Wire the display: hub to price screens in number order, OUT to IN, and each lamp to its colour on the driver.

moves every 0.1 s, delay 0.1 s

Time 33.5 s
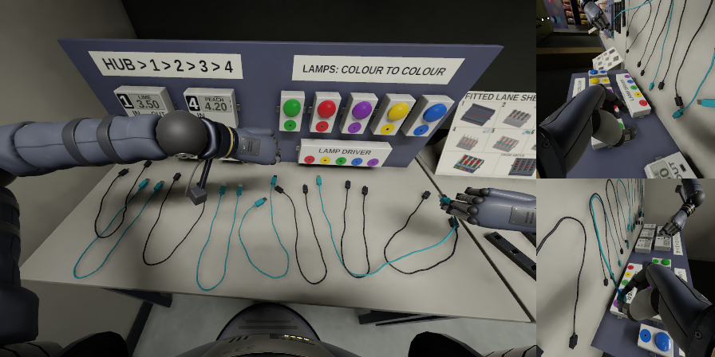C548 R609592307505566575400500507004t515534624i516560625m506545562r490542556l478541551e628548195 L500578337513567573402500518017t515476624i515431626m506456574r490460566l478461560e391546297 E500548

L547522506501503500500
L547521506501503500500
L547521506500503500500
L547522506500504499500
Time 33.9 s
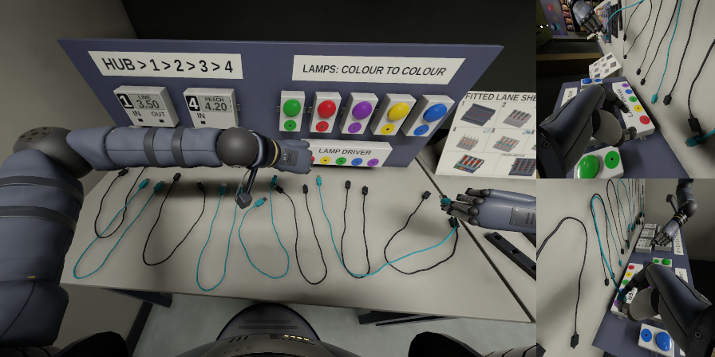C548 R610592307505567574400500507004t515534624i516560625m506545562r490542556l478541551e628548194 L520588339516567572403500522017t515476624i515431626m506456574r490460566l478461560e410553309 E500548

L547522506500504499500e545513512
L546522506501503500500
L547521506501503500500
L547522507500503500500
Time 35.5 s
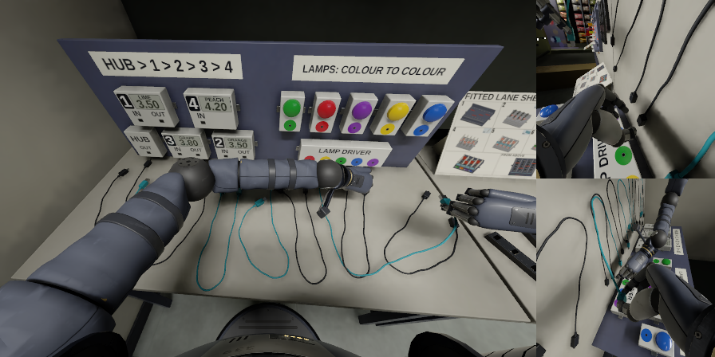C548 R610592307505567574400500507004t515534624i516560625m506545562r490542556l478541551e628548194 L570616347523567571405500531017t515476624i515431626m506456574r490460566l478461560e458573312 E500548

L501513506t500496500i500505500e502516495
L501513504t500495500i500506500e502514495
L500511502i500506500e502509497
L500507501t500496500i500506500e500504498
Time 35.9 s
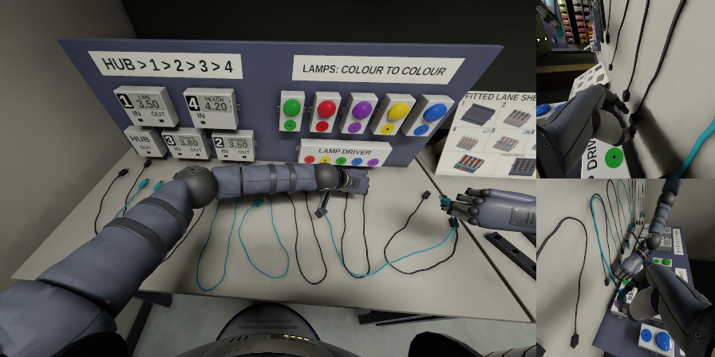C548 R610592307505567574400500507004t515534624i516560625m506545562r490542556l478541551e628548194 L570622349524567570405500532013t515473624i515434626m506456574r490460566l478461560e459578310 E500548

Lt500496500i500506500e500501499
Li501506500
Lt500499500i501505500
Lt500495498i501507497m500500499r500500499
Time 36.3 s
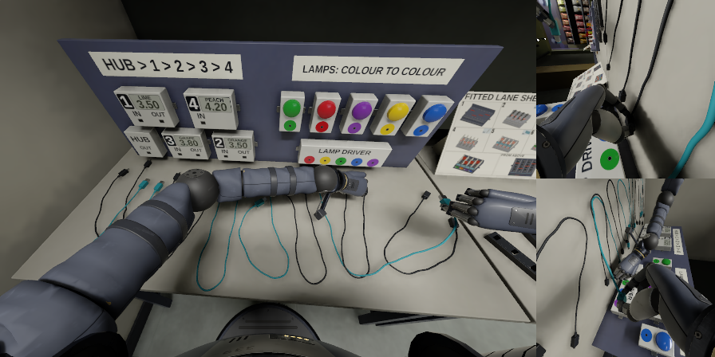C548 R610592307505567574400500507004t515534624i516560625m506545562r490542556l478541551e628548194 L570624350524567571405500532006t515469624i515440626m506456574r490460566l478461560e459579309 E500548

Lt501488496i502513495m500500497r500500497l501500497
L499500500t502482494i503516493
Lm500500497r500500497
L500496500m500500497r500500497l501499497
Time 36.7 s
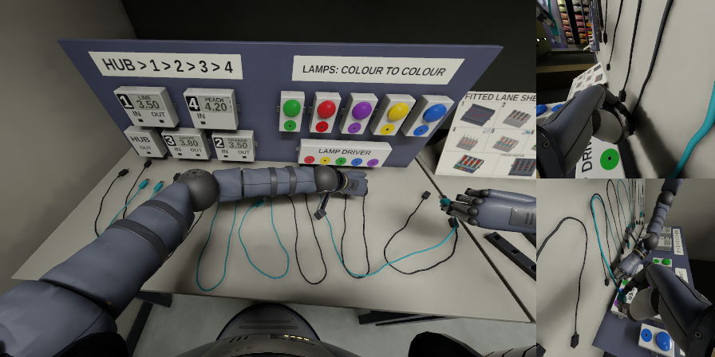C548 R610592307505567574400500507004t515534624i516560625m506545562r490542556l478541551e628548194 L570624350524567571405500532004t515469624i516442625m506456572r490460564l479461557e459579309 E500548

L500490500m500500497
L499482500m500500497r500500497
L496475500500498500500m500500497r500499497l500500498
L490470500500495500500
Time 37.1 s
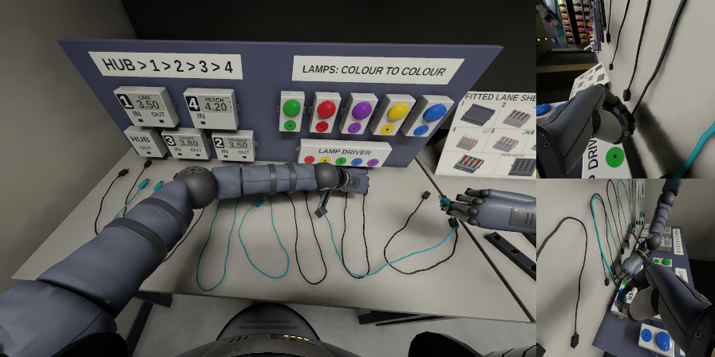C548 R610592307505567574400500507004t515534624i516560625m506545562r490542556l478541551e628548194 L570620350524567571405500532004t515468624i517442625m506456569r490460560l479460555e459577310 E500548

L481468501500491500500m500500497r500499497l500500498
L470472502500487500500
L458479503500485500500t503483495m500500497r500499498l500499499
L451487503500485500500
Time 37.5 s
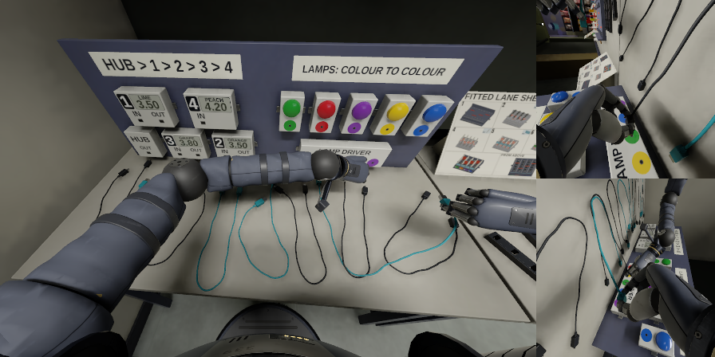C548 R610592307505567574400500507004t515534624i516560625m506545562r490542556l478541551e628548194 L562607350515567573402500519004t515468624i517442625m506456565r490459557l479460552e452574312 E500548

L449495503500484500500
L449503504500484501500i502516494m500499499r499498499l500499499
L450510504500484501500e468507496
L456517504500485501500e473511494
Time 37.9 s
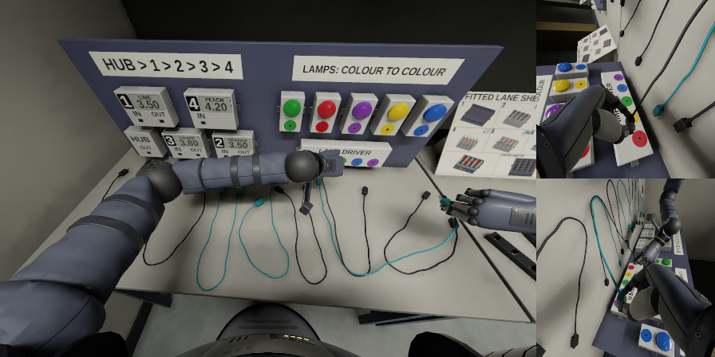C548 R610592307505567574400500507004t515534624i516560625m506545562r490542556l478541551e628548194 L540604352498567574400501496004t516468624i517442625m506456563r490458556l478459551e438577312 E500548

L465526503500486500500e482519491
L476531501500489500500e490522490
L487532501500493501500e496519492
L495528500500496501500e500514494
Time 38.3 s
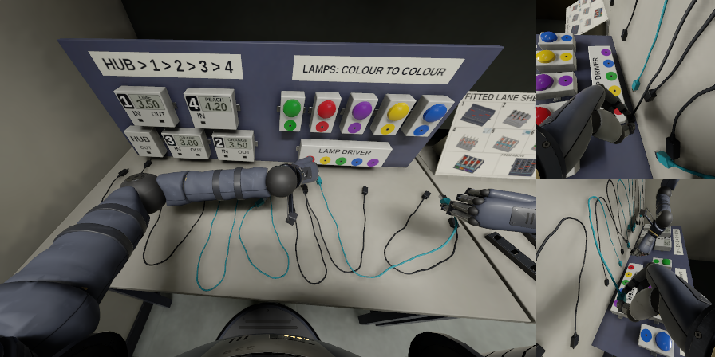C548 R610592307505567574400500507004t515534624i516560625m506545562r490542556l478541551e628548194 L524614353483567573403501477004t516468624i517442626m506455563r490457556l478458551e429583308 E500548

L498521500
L499512500t501492498i501509497
L500506500t500501500i500501500
L500501500t500501500i500498500
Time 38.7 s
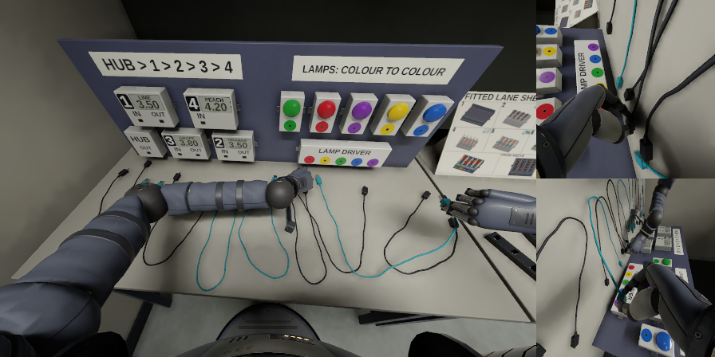C548 R610592307505567574400500507004t515534624i516560625m506545562r490542556l478541551e628548194 L522623353480567572404500473005t516468624i517442626m506455563r490457556l478458551e428588306 E500548

Lt500502500i500497500
Lt500503500i500496500
Lt500508500i499491500m500500502r500501502l500501501
Lt500506500m500499504r501504503l501503503
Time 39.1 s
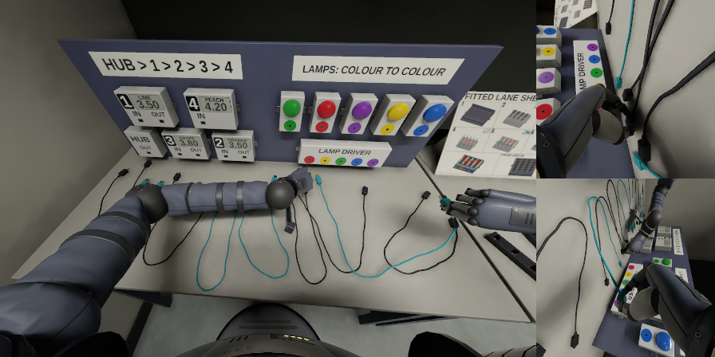C548 R610592307505567574400500507004t515534624i516560625m506545562r490542556l478541551e628548194 L522624353480567572404500473009t515471624i517438626m506455563r490457556l478458551e428588306 E500548

Lt500503500m500500506r500501505l500501504
Li499498500m500500506r500501504l501501503
Lm500501504r500499505l500499504
L500495499r500501505l501501504
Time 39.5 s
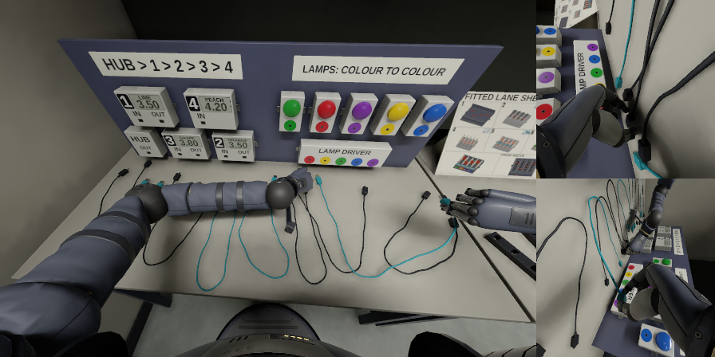C548 R610592307505567574400500507004t515534624i516560625m506545562r490542556l478541551e628548194 L522624353480567572404500473019t515476624i516430626m506455569r490459560l478460555e428588306 E500548

L501488498m500500502l501501504
L502482495m500500502r500500502
L502482492m500500502r500500501
L502486492m500500502
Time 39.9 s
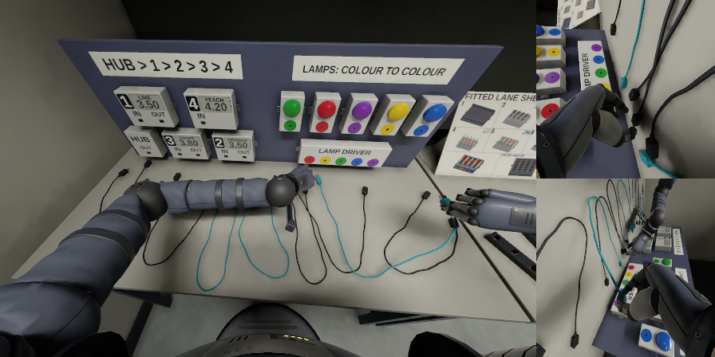C548 R610592307505567574400500507004t515534624i516560625m506545562r490542556l478541551e628548194 L522619352480567572404500473018t515476624i515430626m506456572r490460565l479461559e429587307 E500548

hold
Lm500501501
Lm500501501
hold
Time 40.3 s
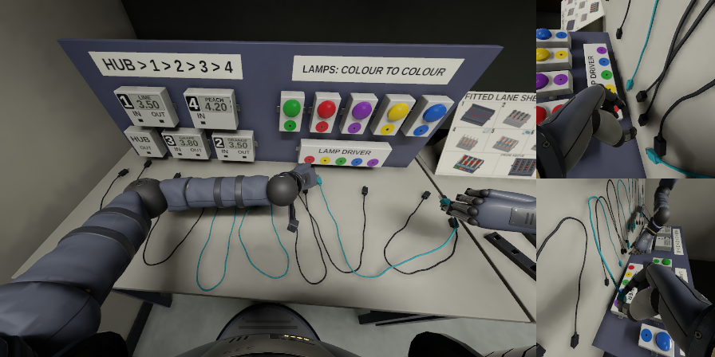C548 R610592307505567574400500507004t515534624i516560625m506545562r490542556l478541551e628548194 L523616350480567572404500473018t515476624i515430626m507456574r490460566l479461559e429585308 E500548

L503499500500501500500
L511497500500502500500
L521495500500505500500
L530494500500509500500
L536495501500512500500
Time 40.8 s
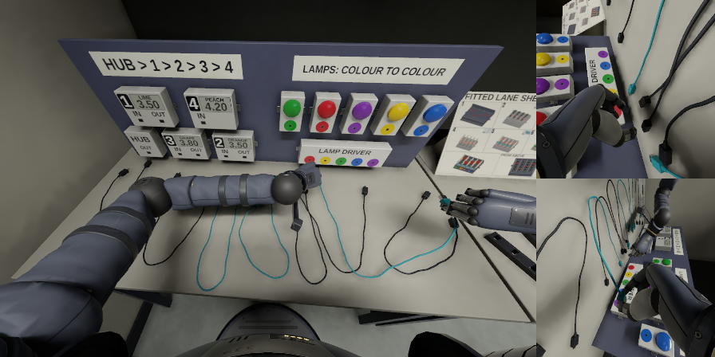C548 R610592307505567574400500507004t515534624i516560625m506545562r490542556l478541551e628548194 L528615350483567573403500477018t515476624i515430626m507457574r490460566l479461559e433585309 E500548

L538497502500513499500e523491505
L532502502499510499500e519492504
L520507503499506500500e513498501
L509508503500503500500
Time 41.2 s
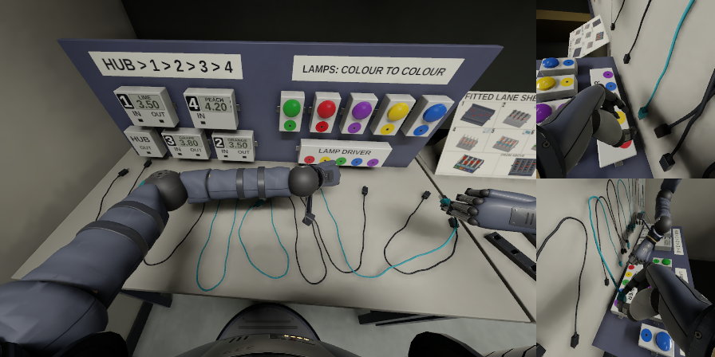C548 R610592307505567574400500507004t515534624i516560625m506545562r490542556l478541551e628548194 L543613351495567574400500493018t515476624i515430626m507457574r490460566l479461559e442581311 E500548

L503505501
L500501500
hold
hold
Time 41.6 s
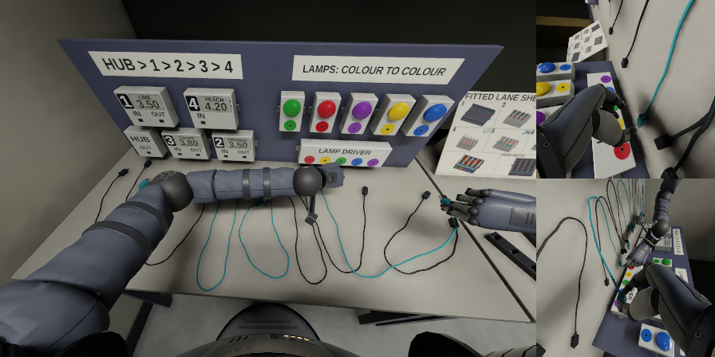C548 R610592307505567574400500507004t515534624i516560625m506545562r490542556l478541551e628548194 L546616352497567574400500496018t515476624i515430626m507457574r490460566l479461559e444582310 E500548

L500504503
L499508506
L499512506
L499513506501499500500t500496500i500506499
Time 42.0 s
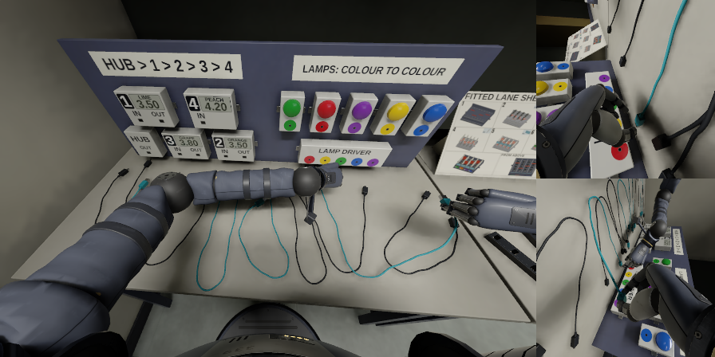C548 R610592307505567574400500507004t515534624i516560625m506545562r490542556l478541551e628548194 L546618353497567574400500496018t515476624i515430626m507457574r490460566l479461559e444583310 E500548

L500513503
L500511502500500500500t500496500i500506500
L500507500t499496500i500504500
Li500504500
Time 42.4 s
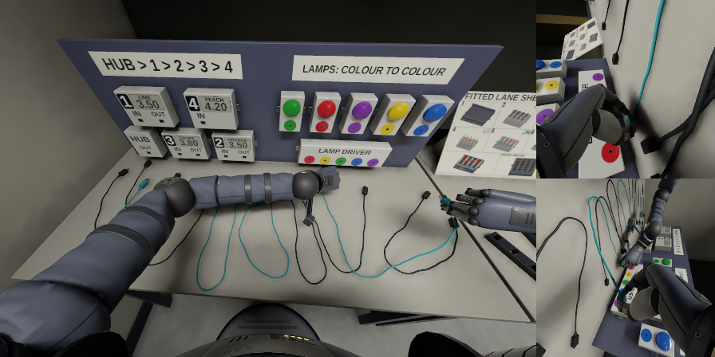C548 R610592307505567574400500507004t515534624i516560625m506545562r490542556l478541551e628548194 L546623355497567574400500495011t516472624i515436625m507457574r490460566l479461559e444586309 E500548

Lt500496500i501505500
Ri503484494r500501500 Lt500496500i500504500
Lt500498500i500501500
Lt501495498i501506498m500500499
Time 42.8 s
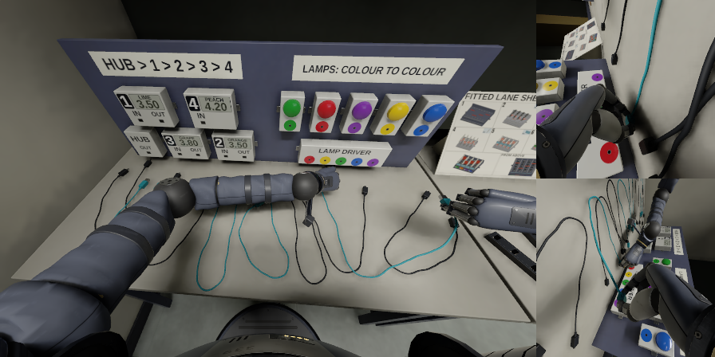C548 R610592307505567574400500507004t515534624i516560625m506545562r490543556l478541551e628548194 L546623355497567574400500495006t515469625i515440626m507457574r490460566l479461559e444586309 E500548

R499499500 L500498500t501488496i502512495m500500497r500500497l500500498
R497496501 L500490499t502484494i503517493l501500497
R495493502 L500478497i503515494m500500497r500500497
R492489503 L499466491t502484495m500500497r500500497l501499497
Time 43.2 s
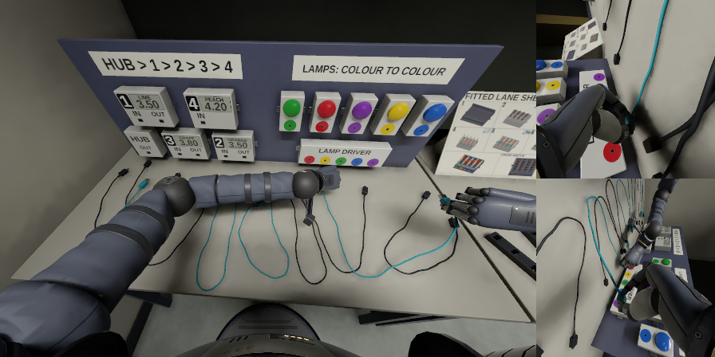C548 R609591307505567574400500507004t515534624i516560625m506545562r490543556l478541551e628548194 L546621354496567574400500495004t515468624i516442625m507456572r490460563l479461557e444585309 E500548

R489485503 L498456486m500500497r500500497e498477508
R485482504 L498452482m500500497r500500497l500500498e498472509
R483480505 L498450480500501500500m500500497r500500497l500500498
R482478507 L498450478
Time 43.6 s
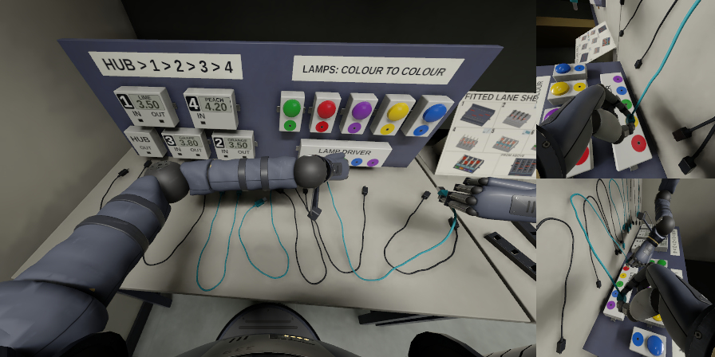C548 R604584309505567574400500507004t515534624i516560625m506545562r490543556l478541551e629547196 L545602348497567575400500496004t515468624i517441625m507456568r490460560l479461554e443576312 E500548

R481477507 L498450478m500500497r500499497l500499498
R479478507 L498451477500501500500
R478479508 L496451477
R476481508 L489452478500501500500m500499498r499499499l500499499
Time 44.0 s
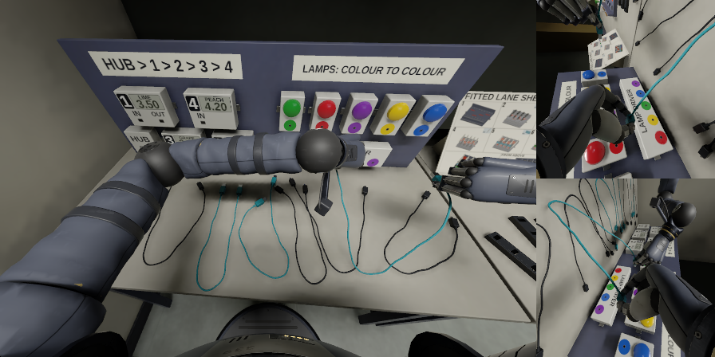C548 R595575312506567574400500507004t515534624i516560625m506545562r490543556l478541551e630545199 L544580338498566575400500497004t515468624i517441625m507456565r490459557l479460552e444565315 E500548

R475483509 L480456479
R473485509 L468464483500501500500
R472487509 L458472487r500498499l500499499
R471490510 L451483492499501501500
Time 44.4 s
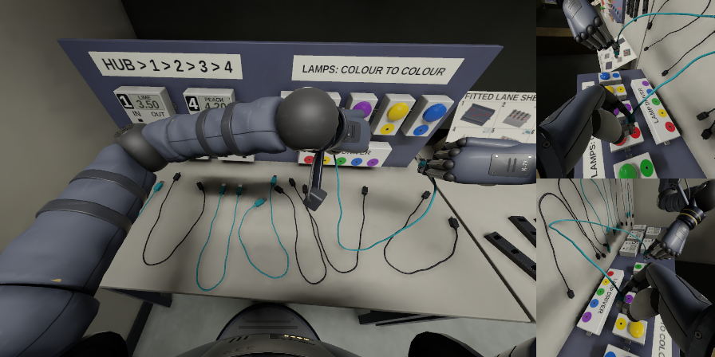C548 R584568316506567574400500507004t515534624i516560625m506545562r490543556l478541551e633543207 L534563330500566575400501499004t515468624i517441625m507455563r490458556l478459551e439555315 E500548

R471492510 L447491495499501501500
R471494510 L445497497500501500500e444503487
R471496510 L445500498500501500500
R470498510 L445500499
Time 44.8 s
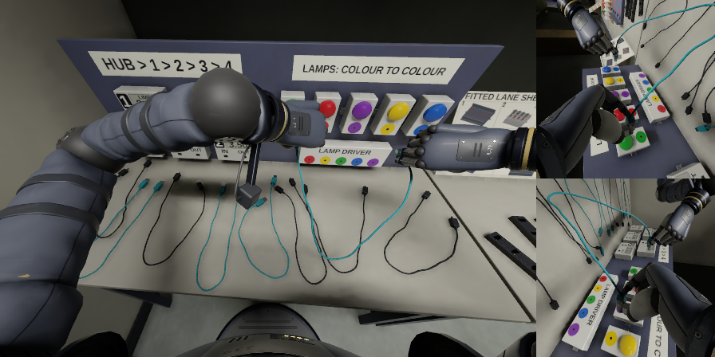C548 R572565320506567574400500507004t515534624i516560625m506545562r490543556l478541551e636544219 L511559327501566575400500501004t515468624i517441625m507455563r490457556l478458550e419554312 E500548

R470499510 L445500499499501500500
R471499510 L445500499
R471500510 L445500498
R470500510 L445499498500501501500
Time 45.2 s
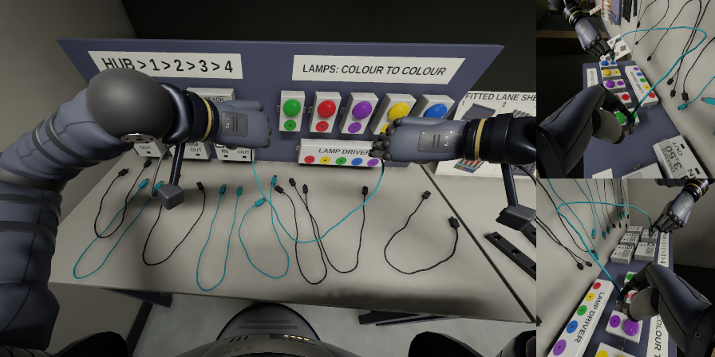C548 R559564325505567574400500507004t515534624i516560625m506545562r490543556l478541551e638551237 L488558326502566575400501502004t515468624i517441625m507455563r490457556l478458550e394558299 E500548

R470499510e492515547 L445500499
R470499510e489511545 L446504500499501500500t503484495
R471500509e485511544 L448508503499501500500
R471500509 L453519510500501500500
